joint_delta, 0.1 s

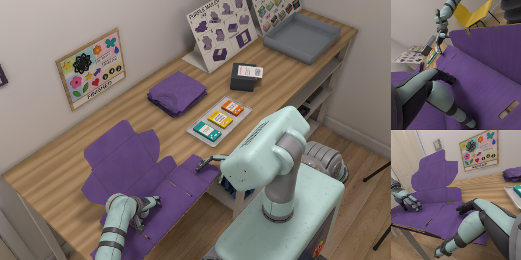R joints -4 42 -9 106 107 -46 17, 392 -217 826, -4 86 -50, 100 4 0, 81, tips 13 -10 103, 18 89 104, 3 89 105. L joints 46 35 -50 94 92 -69 -20, 446 37 812, 6 -3 -100, -4 100 -3, 81, tips 12 12 103, 18 -89 104, 3 -88 104. Torso joints 256. Base. Camera -118 451 1974, 45 -52 -73, -76 -65 0

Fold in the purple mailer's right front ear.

R503500499498499500502500t501500500i500500500m500500500 L496495498487499503489500t500499500i500500500m499497501 B500500500
